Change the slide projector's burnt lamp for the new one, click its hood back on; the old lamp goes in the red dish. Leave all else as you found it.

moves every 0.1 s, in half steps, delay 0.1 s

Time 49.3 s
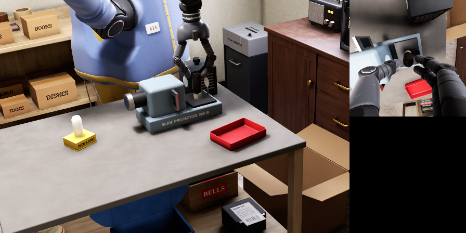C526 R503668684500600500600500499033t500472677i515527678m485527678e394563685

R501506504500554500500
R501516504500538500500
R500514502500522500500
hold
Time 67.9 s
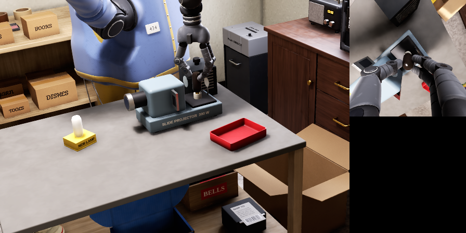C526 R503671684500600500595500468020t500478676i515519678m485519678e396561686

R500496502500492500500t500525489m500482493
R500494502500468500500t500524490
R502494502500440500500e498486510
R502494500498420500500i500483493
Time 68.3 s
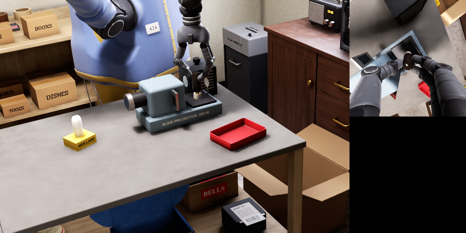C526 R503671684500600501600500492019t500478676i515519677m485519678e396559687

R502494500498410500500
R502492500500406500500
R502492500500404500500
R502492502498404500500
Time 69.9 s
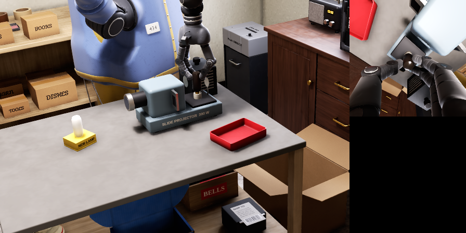C526 R504670684500600500405500532019t500478676i515520677m485519678e400544701

R499492504500404500500
R499492504500404500500
R500492502498406500500
R500492502498404500500e504488513
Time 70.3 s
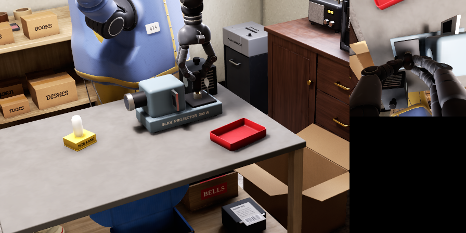C526 R504670684499600500408500461019t500478676i515520677m485519678e402539706

R500492502498404500500
R500492502500406500500
R500492502500406500500
R500490502500406500500e496500501
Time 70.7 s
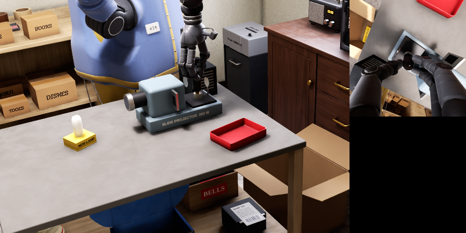C526 R504670685499600500457500410019t500478676i515519677m485519678e404535710

R500490502498416500500e481528470
R498494502500434500500e475544450
R498500502500462500500e485534461
hold
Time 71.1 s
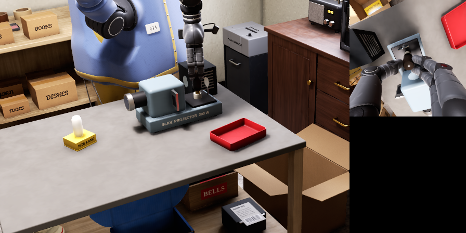C526 R503669684500600500505500400019t500478676i515520677m485519678e400541703

hold
hold
R499480504e490514488
R500462502e479522480
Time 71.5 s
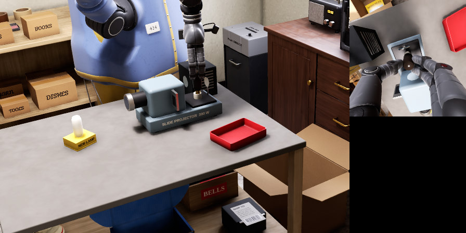C526 R504668685500600500506500400019t500478676i515520677m485519678e399542702

R500446502e478526476
R500436502e484514489
R506426491500500500500e492494509
R515426476501498494500e491486517
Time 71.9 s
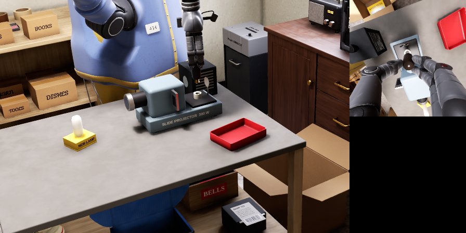C526 R504653683501600500506500400019t500478676i515520677m485519678e395544701

R521462453505494474500e447510502
R525504431508490455500e404544482
R525532419510488447500e402562471
R532540416510488447500e419566467
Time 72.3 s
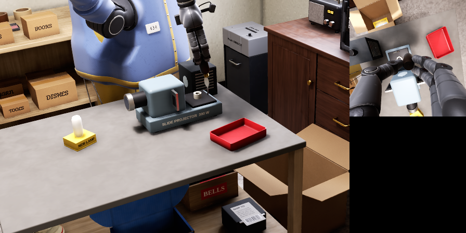C526 R510653669527596507513503401019t500478676i515520677m485519678e380550700

R536544419510488447500e428574460
R535548421508488445500e439578458
R530552426508490447500e467564461
R527552430507492452500e497550463
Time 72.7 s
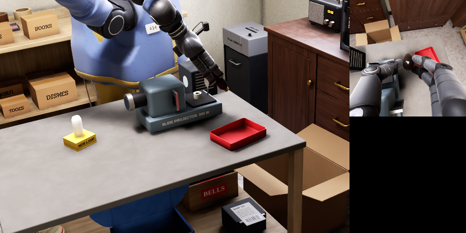C526 R519665650563576519524504403019t500478676i515520677m485519678e371562692

R529556432505492460500e519552453
R529564432506494467500e533566441
R528564438506494469500e534574439
R522558447504496470500e527580442
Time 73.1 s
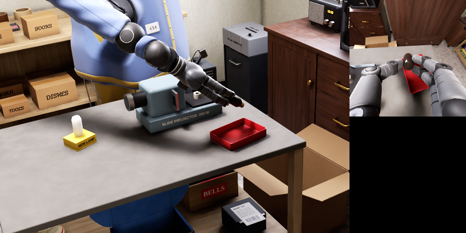C526 R526678636577558526530502405019t500478676i515520677m485519678e379573682

R515544464502498476500e523566453
R508530477503498484500e524544468
R506512491e518526481
R502502500501500496500e508516489
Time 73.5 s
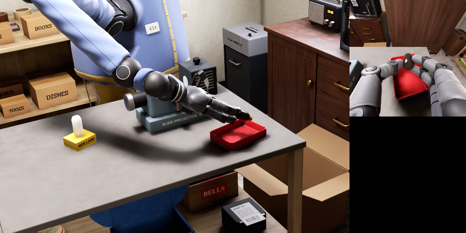C526 R528684631582551528532500405019t500478676i515520677m485519678e384581676

Re501514492
hold
R500498502
R502510502e516506493
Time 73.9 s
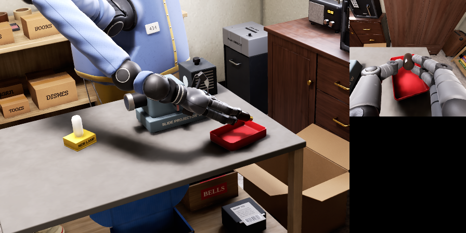C526 R528684631582550528532500405019t500478676i515520677m485519678e384581676

R500524502e532504490
R500530502e530508489
R498530502
R498524502
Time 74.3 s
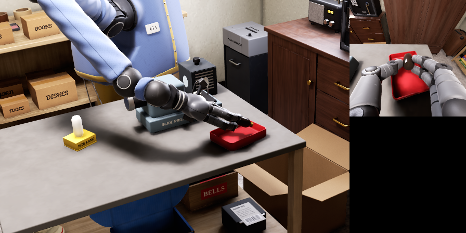C526 R528691630582550528532500405019t500478676i515520677m485519678e389581674

R497520504t500523490m500481492
R499512504
hold
hold
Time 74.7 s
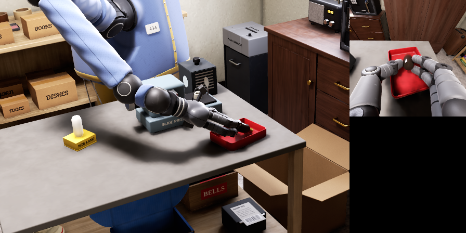C526 R528694631582550528532500405019t500478676i515520677m485519678e390583673

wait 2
Rt500514495i500489497m500488496
Rt500502499i500498499m500498499
Rt500499500i500501500m500501500
Rt500498500i500502500m500502500
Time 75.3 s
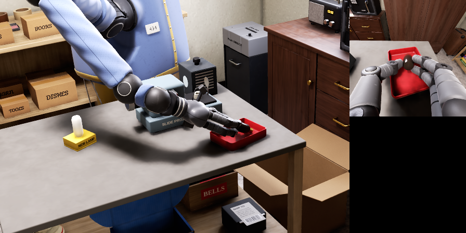C526 R528694631582550528532500405021t500477677i515520678m485520678e390583673

Rt500497500i500503500m500503500
Rt500494500i500506500m500507500
Rt500488500i500512500m500514500
Rt500491500i500510500m500511500
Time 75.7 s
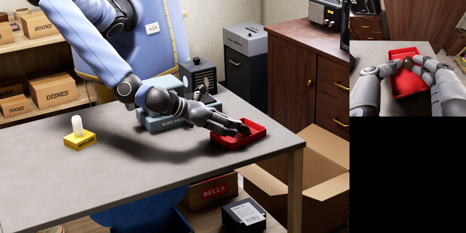C526 R528694631582550528532500405035t500470677i515527678m485527678e390583673

Rt500495500m500507500
hold
hold
hold
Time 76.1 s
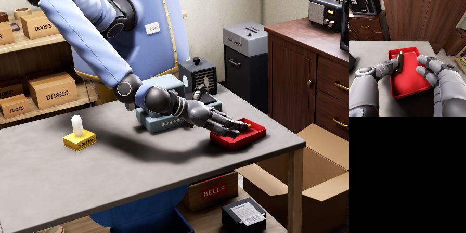C526 R528694631582550528532500405047t500465677i515533678m485534678e390583673

R498488502
R492468500500502502500
R484448499501506506500
R471432501500506508500
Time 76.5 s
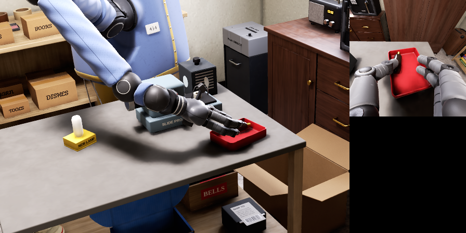C526 R526690630582551527530501405047t500465677i515533678m485534678e387579676

R458428504502510511500e474442540
R436444506505518519500e493412560
R421460512507524528500
R410468514506526532500
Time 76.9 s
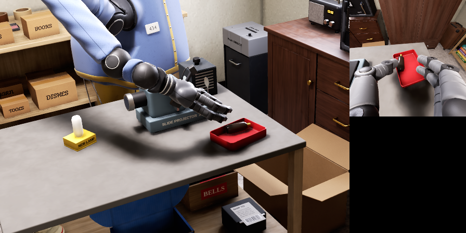C526 R515677630578559519519506402047t500465677i515533678m485534678e382560690

R400472514506528534500
R395474515506528534500e470434574
R397476515508528532500e445462563
R395478515508526532500e433482553
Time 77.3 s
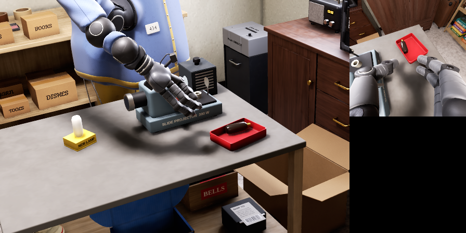C526 R490671633564577506493514401047t500465677i515533678m485534678e373546707

R396480513506526532500e435492545
R397482515506526532500e449488543
R397484515506524532500e457494537
R398488513507522530500e458502529
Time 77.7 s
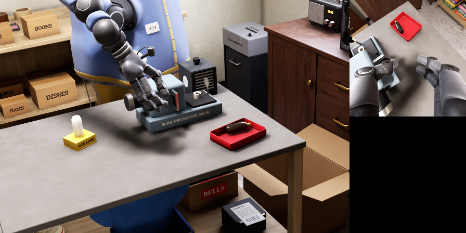C526 R467668636546589499471515406047t500465677i515533678m485534678e358544718

R398492513507522528500e463506522
R398494513507522528500e477496524
R398496513505520527500e484496521
R398496513505520527500e483500515
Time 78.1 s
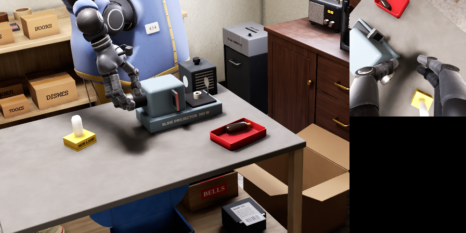C526 R443667638529596497453512412047t500465677i515533678m485534678e350544725

R398498513505520525500e482506509
R398498513505520525500e490500508
R398498511505520525500e491502504
R406498511506518523500e496502499
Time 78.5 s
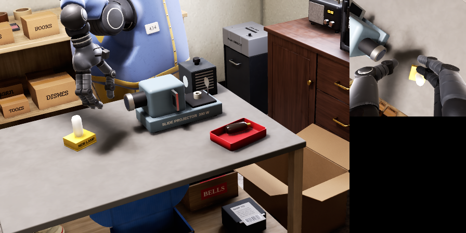C526 R423667640515599497440507420047t500465677i515533678m485534678e344545729

R419498509506516521500e491512492
R442498507505512517500e498510489
R462500507502508513500
R483498505
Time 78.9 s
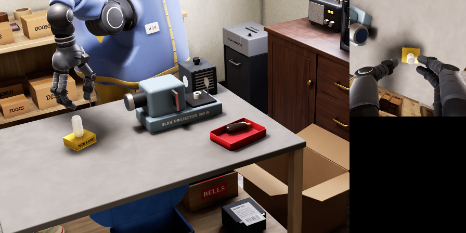C526 R406668642501600499431501427047t500465677i515533678m485534678e342546730

R497496504
hold
hold
R500514502
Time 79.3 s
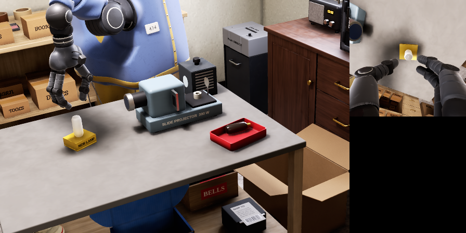C526 R406667642500600500431500428047t500465677i515533678m485534678e343546730

R502528502
R502540502
R502544502
R502540502500500500500
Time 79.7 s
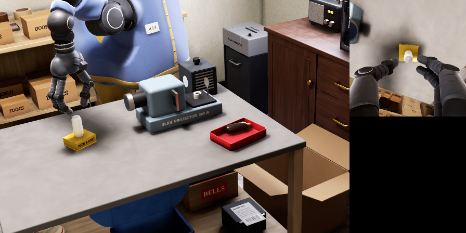C526 R406675642500600500431500428047t500465677i515533678m485534678e342550726

R502534502
R500526502
R499520504
R501510504
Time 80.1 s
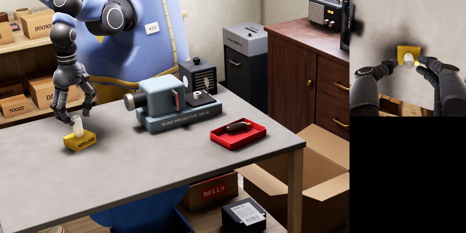C526 R406683642500600500431500428047t500465677i515533678m485534678e341553722

hold
hold
Rt500505500i500496500m500496500
Ri500495500m500495500
Rt500505500m500495500
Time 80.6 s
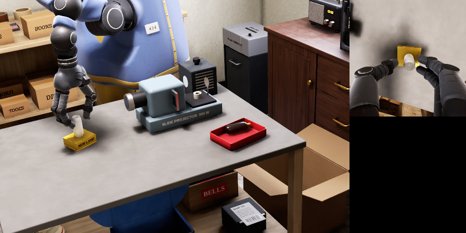C526 R406684642500600500431500428041t500468677i515531678m485531678e341553722

Rt500505500i500495500m500495500
Rt500505500i500495500m500495500
Rt500505500i500495500m500495500
Rt500505500i500495500m500495500
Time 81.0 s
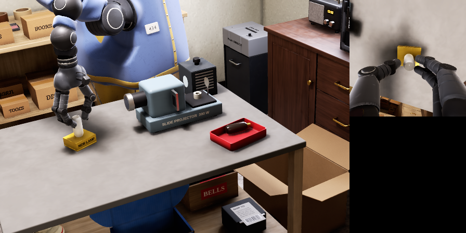C526 R406684642500600500431500428031t500473677i515526678m485526678e341553722

Rt500505500i500495500m500495500
Rt500505500i500495500m500495500
Rt500501500i500495500m500500499
Rt500505498i500497499m500496499
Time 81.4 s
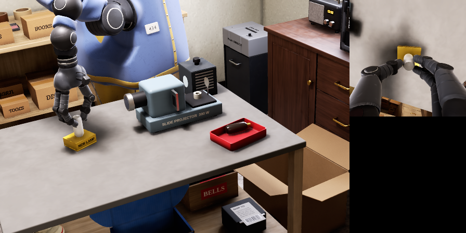C526 R406684642500600500431500428023t500477677i515522678m485523679e341553722

Rt500514494i500491496m500489496
R499498504t500522490i500485494m500483494
Rt500517493i500488495m500486495
R500494502
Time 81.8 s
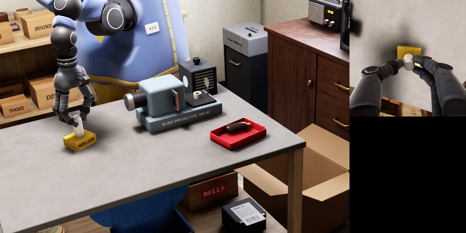C526 R406684642500600500431500428020t500479676i515520677m485522678e341553722

R500480502t500517494i500488496
R500462502m500485495
R501444504t500518493i500487495
R501428504
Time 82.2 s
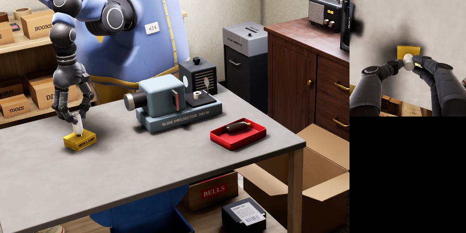C526 R406679642500600500431500428020t500479676i515520677m485522678e342550725

R499410504i500486495m500484494
R502396502t500519492e506478523
R515394509e500490512
R528400515502498500500t500522491i500484494m500482494e518480514
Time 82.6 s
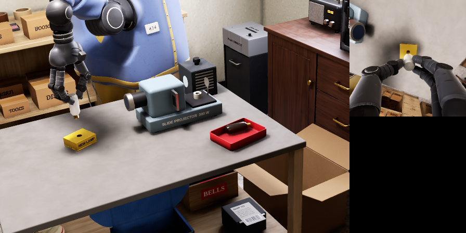C526 R407659642500600499431500428020t500479676i515520677m485522678e343544732

R550420526502490500500t500522490i500483493m500481493
R573442534500482500500
R586468541500476500500e526492482
R593486546502474500500e513512462
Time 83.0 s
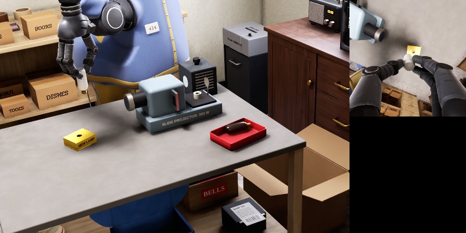C526 R420643648500600499438499421019t500479676i515520677m485522678e350538734

R595496546502474500500e521510463
R599498547500474498500
R601496549500476498500
R601496549500476498500e536504462
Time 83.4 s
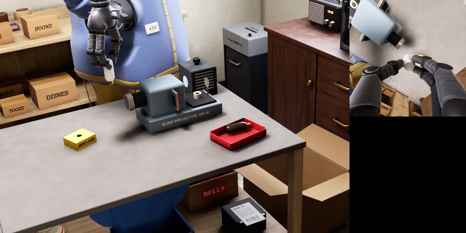C526 R444642659499600500457499410019t500479676i515520677m485522678e358537729

R599498547500476498500e532516447
R597500545500476498500e541508457
R597500545502476498500e551498467
R601498549502476498500e551512455
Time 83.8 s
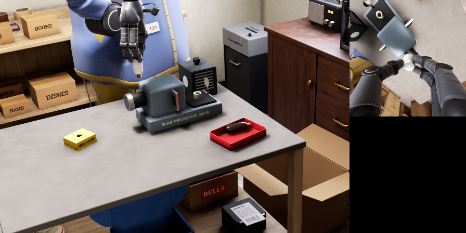C526 R463643667499600499472499404019t500479676i515520677m485522678e369536721

R599496549500476498500e551512455
R599498547500476498500e555512455
R599498547500476498500e561512457
R595500544500476498500e565504469
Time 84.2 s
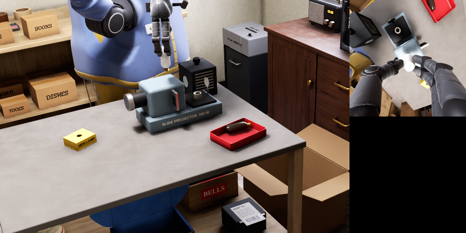C526 R485643677499600499490499400019t500479676i515520677m485522678e383537713

R586502541501478496500e560504473
R569508533503482496500e546520460
R541518520502490498500e528528458
R519526510
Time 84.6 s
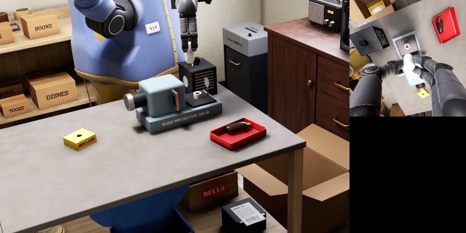C526 R502644685499600500505500400019t500479676i515520677m485522678e395539707

R505516505
hold
R499496504
hold
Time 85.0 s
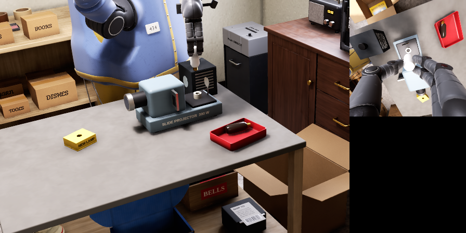C526 R503648685500600500506500400019t500479676i515520677m485522678e395540706

R500502502
R500520502
R502540502
R502560502
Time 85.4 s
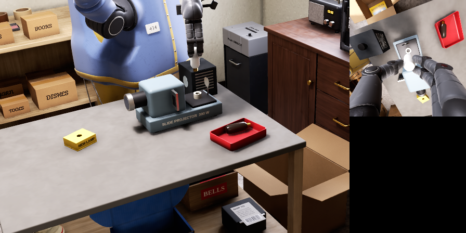C526 R503652685500600500506500400019t500479676i515520677m485522678e396542704

R502570500e505536460
R502560502498500498500
R501544504
R499530506
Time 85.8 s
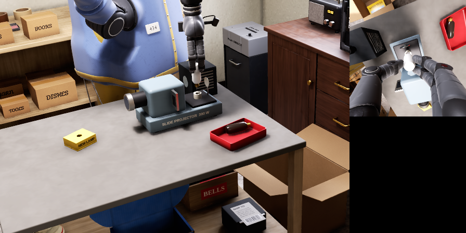C526 R504666685500600500505500400019t500479676i515520677m485522678e397547698

R499522504
R499518504
R497516504
R497508504
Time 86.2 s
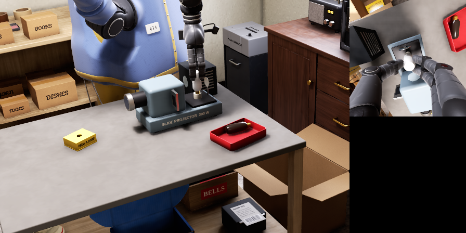C526 R504670685500600500505500400019t500479676i515520677m485522677e398549696

hold
hold
R500506502502528500500
R502506502502558500500e500526476
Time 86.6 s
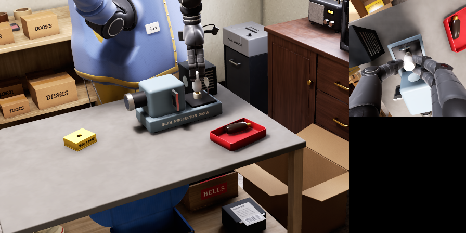C526 R504670685501600500503500400019t500479676i515520677m485522677e398549696

R502506502502578500500e498536467
R502504502502590500500e497534471
R502504502500596500500
R500502502500598500500e497522481
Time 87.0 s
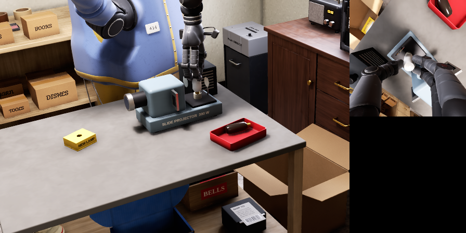C526 R504670685500600500445500416019t500479676i515520677m485522677e398554691

R500502502502598498500
R500502502502600498500
R500502502500600500500e499522482
R500500502500598500500
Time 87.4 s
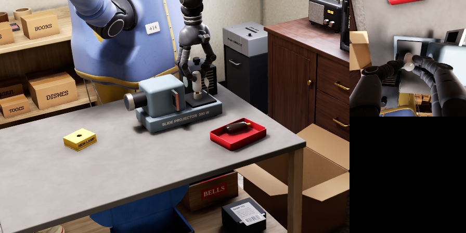C526 R504670684500600500403500476019t500479676i515520677m485522677e397557688

R500500502502596498500
R500500502502598498500e495524483
R500500502500598500500
R499500504500598500500e497522485
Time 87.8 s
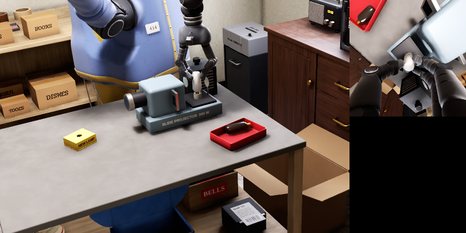C526 R504671684500600500412500547019t500479676i515520677m485522677e397560686

R499500504500598498500
R499500504500596498500
R499500504500596500500e497520485
R499500504500598500500
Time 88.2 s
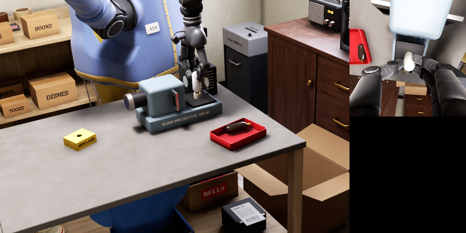C526 R503671683500600500466500594019t500479676i515520677m485522677e396564684

R499500504500598498500
R499498504500598498500e494520487
R499498504500598500500
R501498504500596500500e498518489
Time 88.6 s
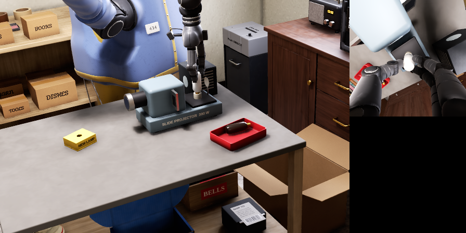C526 R503671684500600500547500588019t500479676i515520677m485522677e395566682

R501496504500594500500
R501496504500592498500
R501496504500590498500
R501494504500590500500
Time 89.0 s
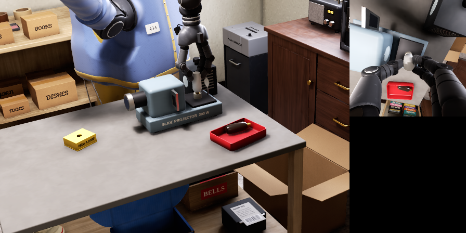C526 R503671684501600500592500538019t500479676i515519677m485521677e394568681

R501494504502592500500
R501494504500588498500e497494504
R501492504500578498500e500464524
R502492502500558500500e502456531
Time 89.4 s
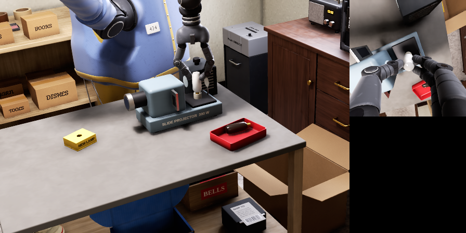C526 R503671685500600500598500481019t500479676i515520677m485522677e395564684

R500492502500528500500e501478518
R500492502
hold
hold
